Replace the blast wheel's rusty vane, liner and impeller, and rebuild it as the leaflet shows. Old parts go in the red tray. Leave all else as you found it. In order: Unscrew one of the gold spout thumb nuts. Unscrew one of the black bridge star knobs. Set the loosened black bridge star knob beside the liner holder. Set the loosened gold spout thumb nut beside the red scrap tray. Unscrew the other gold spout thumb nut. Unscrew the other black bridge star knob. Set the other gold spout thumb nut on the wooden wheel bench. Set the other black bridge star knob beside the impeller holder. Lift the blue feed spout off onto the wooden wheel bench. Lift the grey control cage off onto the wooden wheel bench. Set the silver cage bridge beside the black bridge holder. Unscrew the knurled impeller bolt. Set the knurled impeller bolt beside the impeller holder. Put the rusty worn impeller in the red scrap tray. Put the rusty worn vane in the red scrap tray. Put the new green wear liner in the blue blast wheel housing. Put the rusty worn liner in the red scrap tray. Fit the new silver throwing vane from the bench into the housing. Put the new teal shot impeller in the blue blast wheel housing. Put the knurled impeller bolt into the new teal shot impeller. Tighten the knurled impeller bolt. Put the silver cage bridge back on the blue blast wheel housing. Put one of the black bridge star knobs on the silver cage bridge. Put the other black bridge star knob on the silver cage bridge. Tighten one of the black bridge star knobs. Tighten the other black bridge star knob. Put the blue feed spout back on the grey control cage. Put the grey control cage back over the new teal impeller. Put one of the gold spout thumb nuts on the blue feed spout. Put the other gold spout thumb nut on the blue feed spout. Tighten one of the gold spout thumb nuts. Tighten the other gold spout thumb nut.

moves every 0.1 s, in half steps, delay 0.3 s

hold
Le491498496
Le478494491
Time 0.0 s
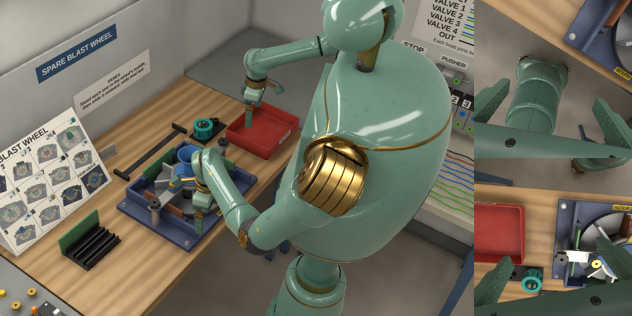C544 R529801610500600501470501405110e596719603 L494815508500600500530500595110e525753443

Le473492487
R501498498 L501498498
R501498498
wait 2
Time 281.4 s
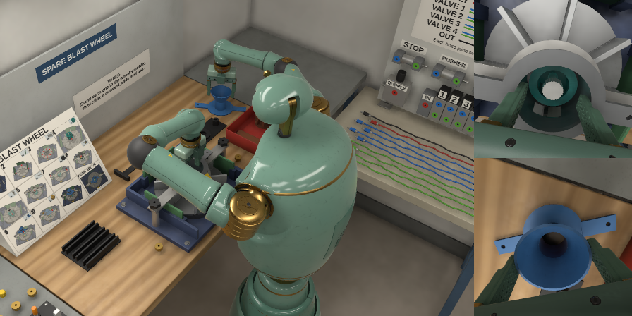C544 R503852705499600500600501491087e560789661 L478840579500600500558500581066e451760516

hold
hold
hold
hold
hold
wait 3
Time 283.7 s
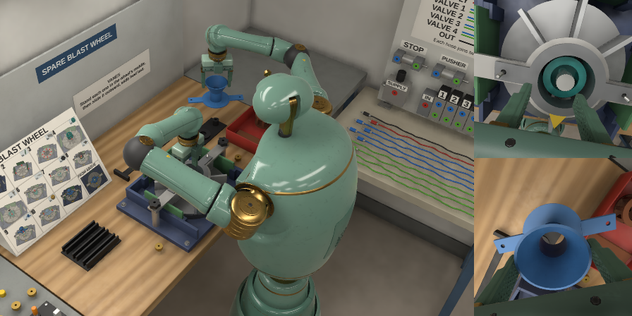C544 R497818673499600501599501517087e568775663 L476833572500600500560500580041e450755510

R475492369498470499500 L459508384500514500500
R475492369498468499500 L458518385500514500500
R475494369500468500500 L460546386500514500500
R477494369500470500500 L461574389498514499500
R475494369500470500500 L466590404498512499500
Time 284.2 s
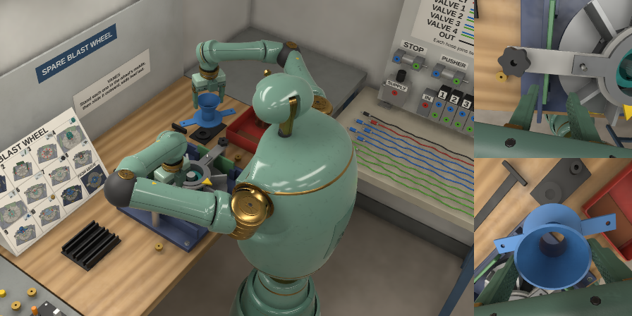C544 R490816640500600501590500543087e560773661 L465834543500600502569499572038e442757480

R476494371498470499500 L475594426500510500500
R476496371498468499500 L485586456
R478496372499470502500 L494570483499502502500
R478494378499472502500 L500544496
R481494392500474500500 L500522500
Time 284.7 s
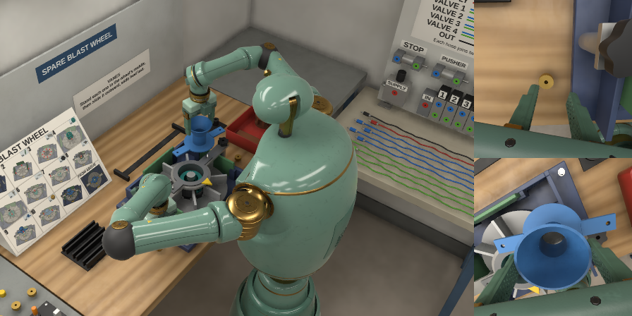C544 R483816606500600501575500567087e540770654 L456854520501600502577498564038e444773452

R487494422500482500500
R493494457500490500500
R498494484 L502498501
hold
hold
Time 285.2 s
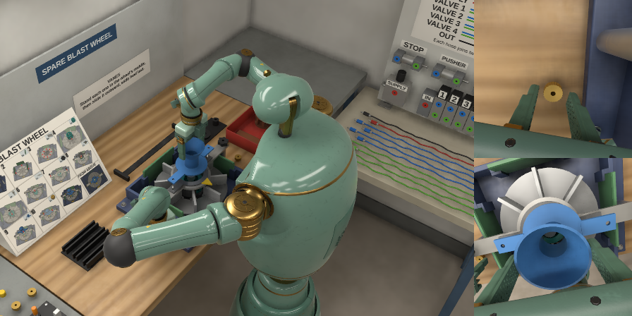C544 R478816580500600501559499581087e520768639 L456863518500600502577499564038e444779451

hold
R501500498497500501500
R500504500496500500500
R500506500496500499500
R501508498
R503518499
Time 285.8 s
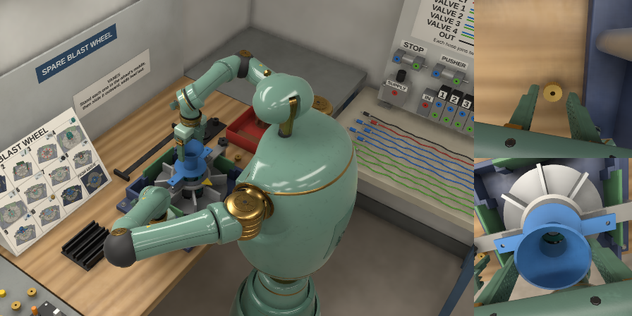C544 R478817579499600499558501581087e519768638 L456863519500600502577499564038e444779451

R503526499
R502522501
R502510501
R503500499
hold
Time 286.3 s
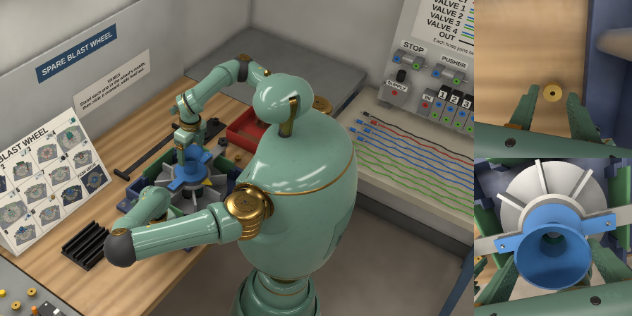C544 R478823579500600498558501581087e519773639 L456863519500600502577499564038e444779451

R501496498
hold
R500500500499500502514
R500498500
R502494501
R502484501
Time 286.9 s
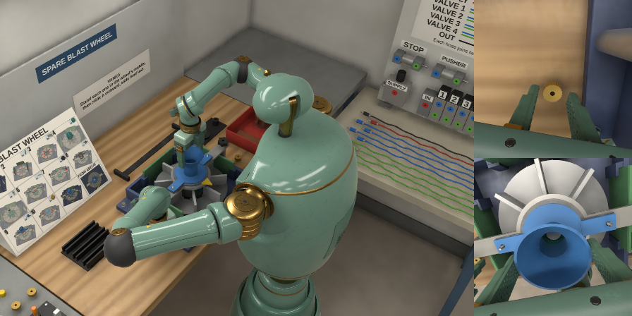C544 R478824579500600499558501581087e519774639 L456863519500600502577499564038e444779451

R502472501
R501468498
R502470501501498498500
R511482511501496498500
R524494526500492500460
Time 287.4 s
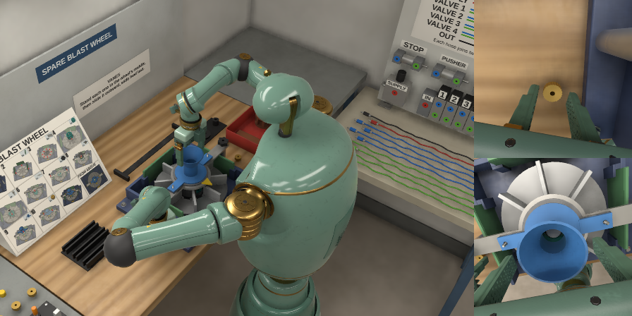C544 R478820579499600498558502581101e519772639 L456863519500600502577499564038e444779451

R547500550500484500460
R568500575500476500460
R580500588502472501467
R583502592502470501500
R585514592502470501500
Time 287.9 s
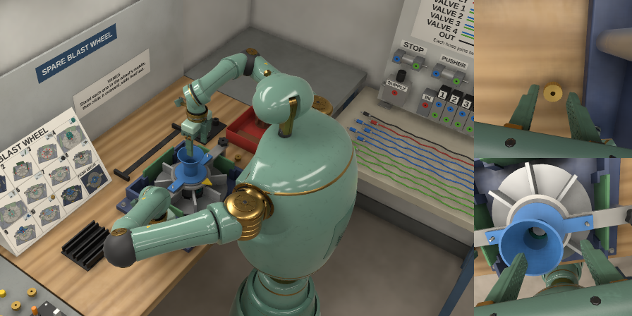C544 R485817587500600498551501586062e525770644 L456863519500600502577499564038e444779451

R585534592500470500500
R583562592501470498500
R580586588503472499500
R571600577502476501500
R556602560502482501500
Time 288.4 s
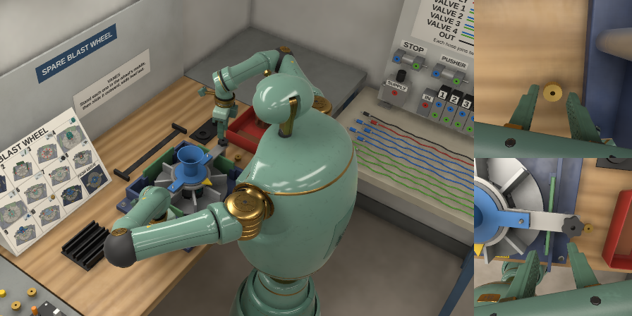C544 R506822611499600499526502597038e554777660 L456863519500600502577499564038e444779451

R531600536502488501500
R512598513
R501588503
R500572500
R501546498
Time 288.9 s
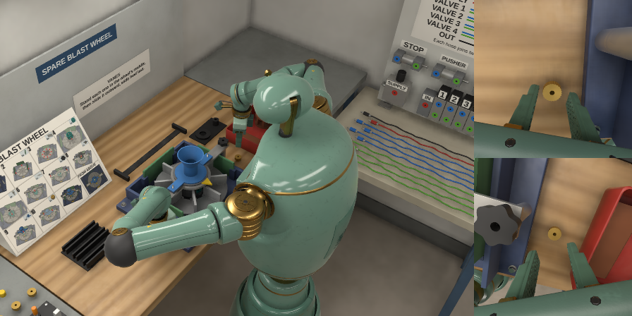C544 R520848626499600500509500600038e583790662 L456863519500600502577499564038e444779451

R501524498
hold
hold
hold
hold
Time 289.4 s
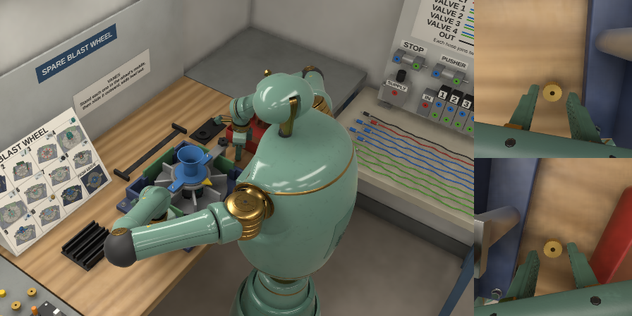C544 R520862626499600500509500600038e584796660 L456863519500600502577499564038e444779451

R501508498 L501504498497500501500
R501518498503502499500 L501510498496500500500
R500522500 L500516500
R500518500 L500518500
R500514500 L501514498
R501510498 L501510498
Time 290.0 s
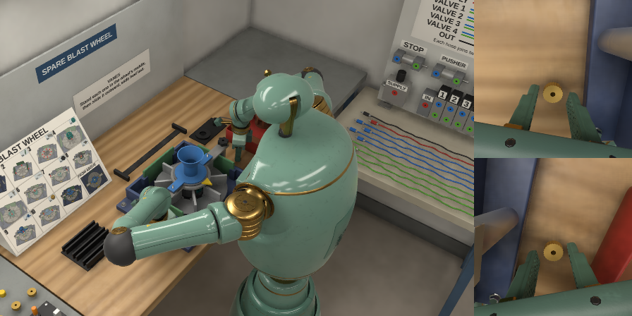C544 R520864626499600501510499600038e583797660 L456864518500600500577500564038e444780452

hold
hold
hold
R502500501500500500462 L500498500500500500462
hold
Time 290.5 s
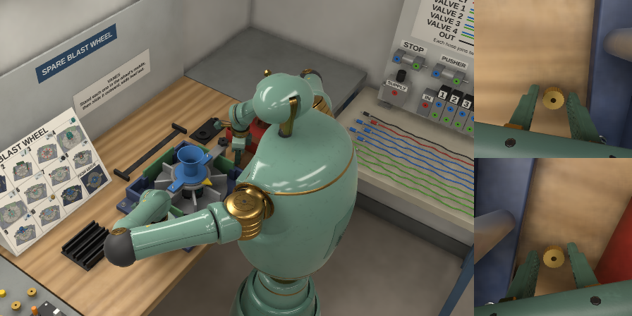C544 R520867626499600501510499600038e583799660 L456867518500600500577500564038e444782453

L500500500
hold
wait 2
R500484500 L503486499
R500464500 L503468499
R500432500 L500438500
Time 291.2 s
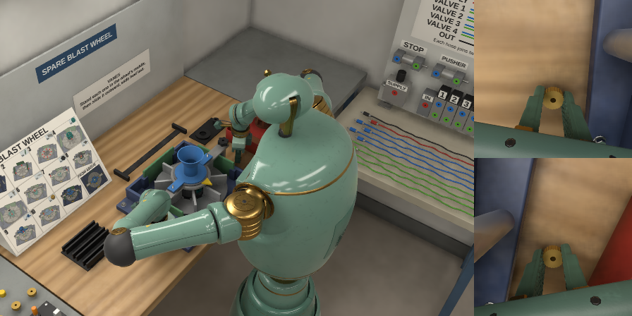C544 R520867626499600501510499600023e583799660 L456867518500600500577500564024e444781453

R501406498 L501412503498498499500
R499392497 L505396519498486499500
R494390493498494499500 L510396540500470500500
R471398474498480499500 L516400575500442500500
R448414450501464498500 L523408603498418499500
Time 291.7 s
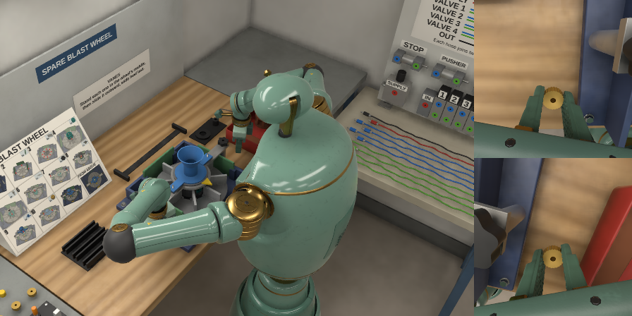C544 R520851626499600501510499600023e583794661 L456853519500600500576500565024e444775451

R425444428501446498500 L527434620498406499500
R409474414501436498500 L526466621502404501500
R406494409500434500500 L524488610502412501500
R415500414499440502500 L522500594503426499500
R442506439499458502500 L514508559504452500500
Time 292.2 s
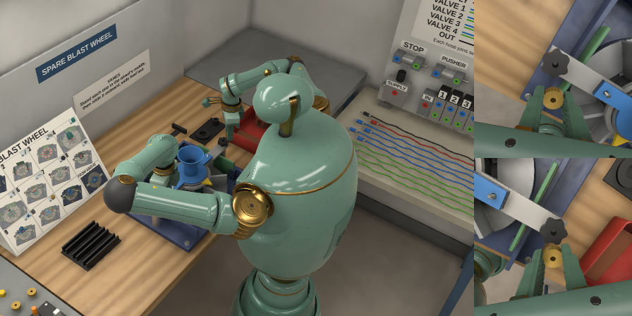C544 R507831615500600501480499598023e565787662 L461831542500600498521502598024e443755473

R466512466499476502500 L506512528504478501500
R487510484499490502500 L503508508502492501500
R496502494499496502500 L502504501
R501500498
hold
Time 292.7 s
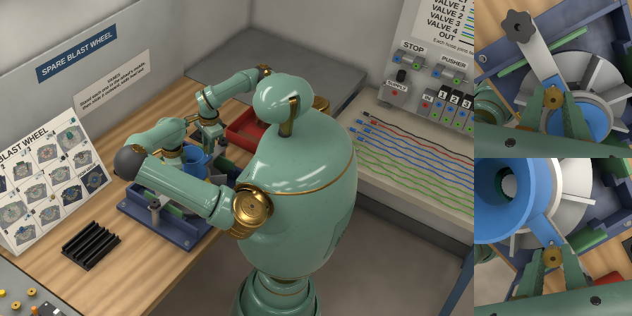C544 R491832599500600501444499583023e538791652 L465832559500600500475500597024e447749494

hold
hold
R502504501 L501504498
R504508501 L501510498
R504514501 L501514498
R502516501 L501516498
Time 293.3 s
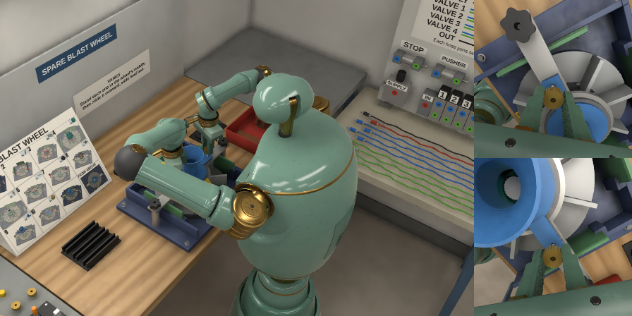C544 R491832598499600501443499582023e537792652 L465833559500600500474500597024e447749495

R500514500 L501514498
R500510500 L501510498
hold
R502502501
hold
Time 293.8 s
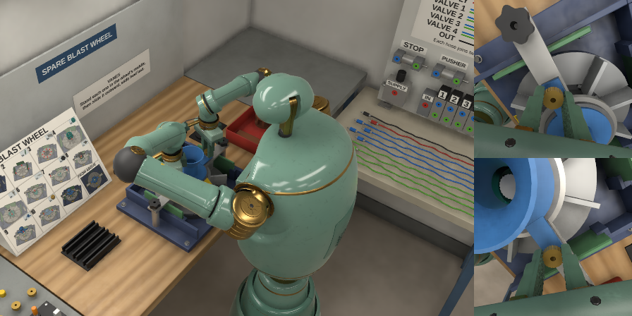C544 R491836599499600500443499582023e539795652 L465836559500600500474500597024e446751495

hold
R502500501501550498500e499492504 L499502497499550502500
R502500501501598498500 L501500498499600502500
R503498499501618498500 L501500498500620500500
R503498499501620498500 L500500500500622500500
R503498499501622498500 L500500500500620500500
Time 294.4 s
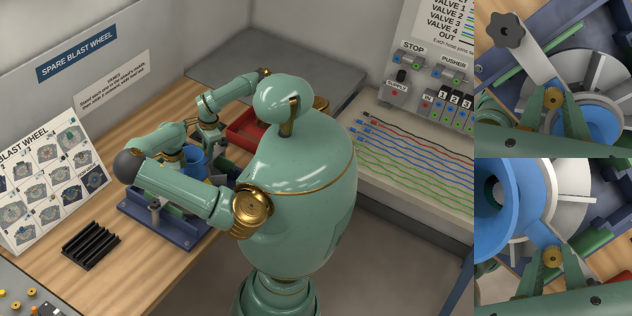C544 R491836599499600501463499593023e538795652 L465836559499600500497500600024e445753495

R503498499501622498500 L500500500500620500500
R503498499500620496500 L500500500500620500500
R503498499500620496500e497470501 L500500500500620500500
R503498499501620498500 L500500500500620500500
R503498499501620498500 L501500498500620500500
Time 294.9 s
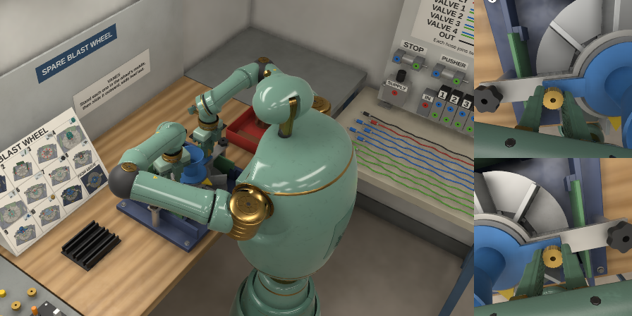C544 R491836599499600501566500575023e538785653 L465836559500600500587500548024e442763492

R503498499501620496500 L501500498502620501500
R503498499501620496500 L501500498500620500500
R503498499501620496500 L501500498500620500500
R503498499501620496500 L503500499500620500500
R503498499500620496500 L503500499500620500500
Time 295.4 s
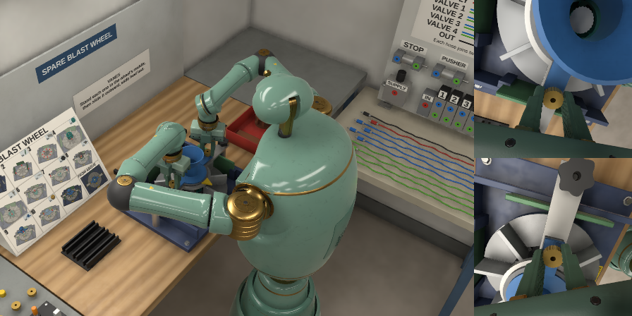C544 R491836599500600500597500476023e538776654 L465836559500600500583500445024e440773491

R503498499499620497500e500474496 L503500499500620500500e503546499
R503498499501620498500 L503500499500620500500
R501498498501620498500 L503500499500620500500
R501498498499620497500 L503500499500620500500
R501498498499620497500 L503500499500620500500
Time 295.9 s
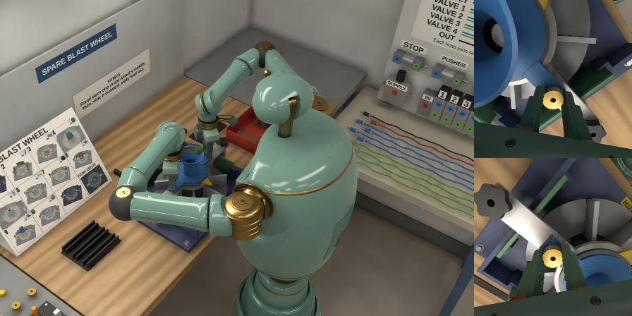C544 R491836599500600499524499403023e538767653 L465836559500600500490500401024e441783491

R503498499501620498500 L503500499500620500500e509546504
R503498499501618498500 L503500499498620499500
R502498501501620498500 L501502498498622499500
R502498501501612498500 L501502498500612500500
R500498500501572498500 L501502498500572500500
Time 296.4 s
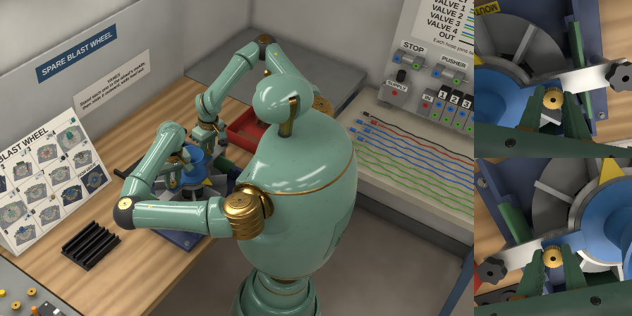C544 R491836599499600499425499434023e537758650 L465836560499600500407499463024e442794491

hold
hold
hold
R501500498500466500512 L502502501501464498512e498496499
R501502498502428501500 L502502501501426498500
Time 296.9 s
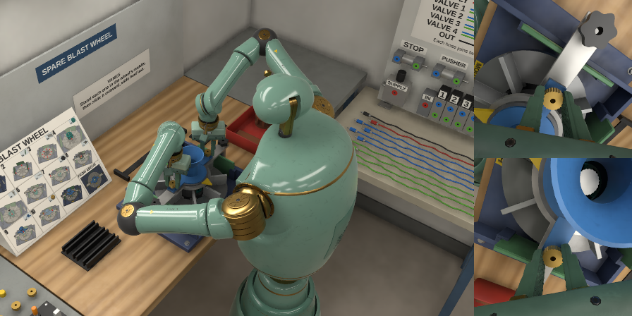C544 R491836598499600499400499492023e536752648 L465836559499600500404499527023e444801492

R501502498500398500500 L502502501500398500500
R501502498500384500500 L503498499500384500500e491462496
R501502498499376502500 L501498498500376500500
R500502500499374502500 L500498500500376500500
R502500501500378500500 L500498500500378500500
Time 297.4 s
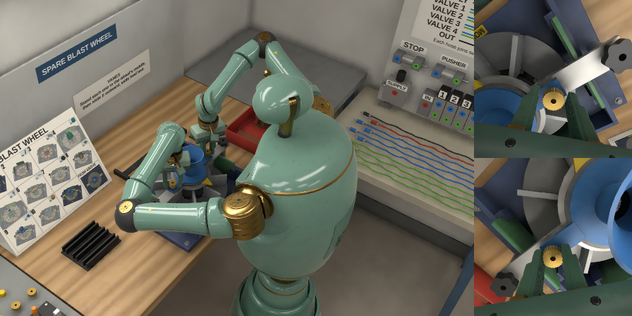C544 R491836599499600499419499442023e537755649 L465837560500600500404500473035e443797492

R502500501500378500500 L502498501500378500500e494464498
R503498499500376500500 L501498498500376500500
R500498500500378500500 L501498498500378500500
R500498500499378502500 L500498500501378498500
R503500499499378502500e502540505 L500498500499378497500
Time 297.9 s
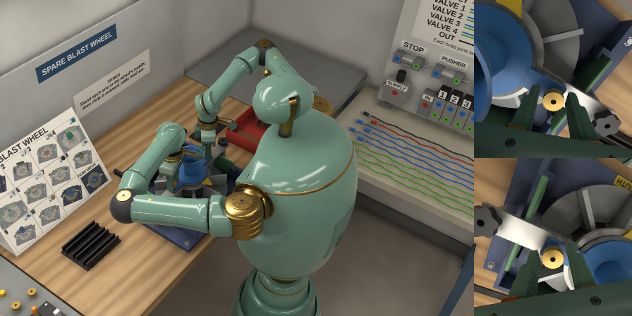C544 R491837598500600499517499402035e537765652 L465837560500600500483500401035e441786491

R503500499499376502500 L500498500498376499500
R500500500502376501500 L502498501500378500500e501464503
R500500500502378501500 L503498499500378500500
R501500498500378500500 L501498498500378500500
R500498500499378502500 L500498500500378500500
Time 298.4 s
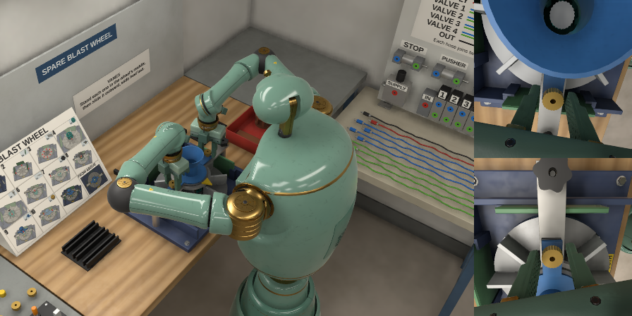C544 R491836599501600500596499473035e538774653 L465837560500600500581500442035e440775491

R502500501499378502500 L502498501501378498500
R502500501499378502500 L503498499499378497500
R500500500500376500500 L501498498498378499500e509462505
R500498500500376500500 L500498500500376500500
R501500498499378502500e502542494 L500498500500376500500
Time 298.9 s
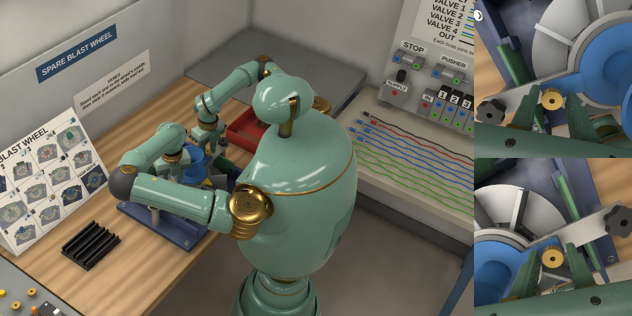C544 R492836599500600501567499574035e538782653 L465837560500600501588500547035e442765492

R501500498499378502500 L501498498500378500500
R500500500499386502500 L500498500500386500500
R501498498500426500500 L502498501500426500500
R503500499502472501500
hold
